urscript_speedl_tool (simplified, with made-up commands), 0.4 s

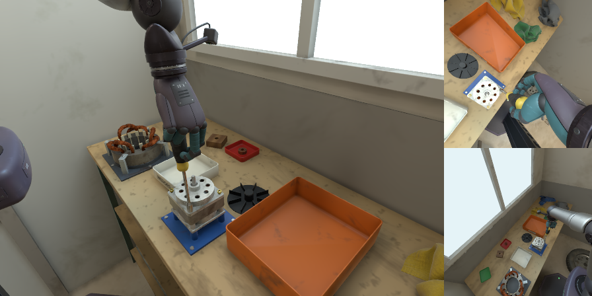R -96 243 435, -36 88 31, 58 47 -67, 31, tips 15 25 124, 24 68 125, 6 74 125, -10 43 56, -22 41 51. Base. Camera 1360, -3 51 86, 100 5 0

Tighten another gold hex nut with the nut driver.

speedl(in_tool([-0.005, 0.000, 0.000, 0.14, 1.01, 1.87]), a=5)
rq_move(211)
set_thumb([0.000, 0.000, 0.000])
set_index([0.000, 0.000, 0.000])
set_middle([0.000, 0.000, 0.000])
set_ring([0.000, 0.000, 0.000])
set_little([0.000, 0.000, 0.000])
set_base([0.000, 0.000, 0.000])
